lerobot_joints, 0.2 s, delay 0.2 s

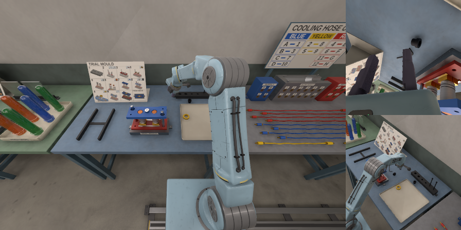R joints -7 35 12 87 -13 44 -118, 655 187 137, 30 20 -93, -78 -52 -36, 44. Torso joints 430. Base. Head 0 47. Camera 20 185 617, 68 0 -73, 0 -100 0
{"j1.pos": -7.4, "j2.pos": 35.0, "j3.pos": 12.4, "j4.pos": 87.4, "j5.pos": -13.1, "j6.pos": 43.9, "j7.pos": -117.5, "grip.pos": 62, "t1.pos": 430.0, "forward.pos": 0.0, "left.pos": 0.0, "turn_left.pos": 0.0, "pan.pos": 0.0, "tilt.pos": 47.0}

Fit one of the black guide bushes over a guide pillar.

{"j1.pos": 3.2, "j2.pos": 35.2, "j3.pos": 23.8, "j4.pos": 93.6, "j5.pos": -16.4, "j6.pos": 29.4, "j7.pos": -140.0, "grip.pos": 62, "t1.pos": 430.0, "forward.pos": -0.1, "left.pos": 0.1, "turn_left.pos": 0.0, "pan.pos": -0.1, "tilt.pos": 47.0}
